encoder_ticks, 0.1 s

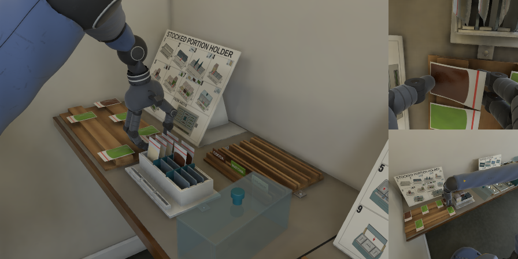R joints 137 15 -118 107 -63 28 -3, 724 36 34, 19 2 -98, -98 -5 -19, 56, tips 0 -39 176, 15 39 177, -15 39 177. Torso joints 279. Base. Camera 343 -852 518, 45 78 -44, 86 -50 -1
3611,2220,710,3261,1335,2372,2016,56,0,-39,176,15,39,177,-15,39,177,279,0,0,2048

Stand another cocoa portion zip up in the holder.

3639,2231,719,3342,1350,2247,2081,49,0,-35,176,15,36,178,-15,35,178,279,0,0,2048
